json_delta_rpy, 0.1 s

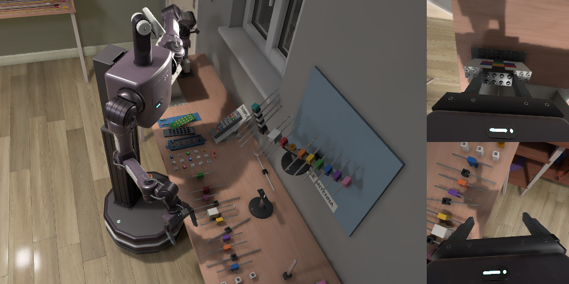R 436 -399 109, 45 -19 -87, -39 -92 0, 110. L -107 774 123, 0 1 -100, 69 -73 -1, 62. Base. Camera 706 -1079 1448, -19 66 -73, 93 37 9

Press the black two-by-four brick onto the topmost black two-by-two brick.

{"right": {"position": {"x": 0.1, "y": -0.3, "z": -0.2}}, "left": {"position": {"x": 0.2, "y": 0.4, "z": 0.3}, "rotation": {"roll": -0.1, "pitch": -0.2, "yaw": 0.0}, "grip": 0.75}}
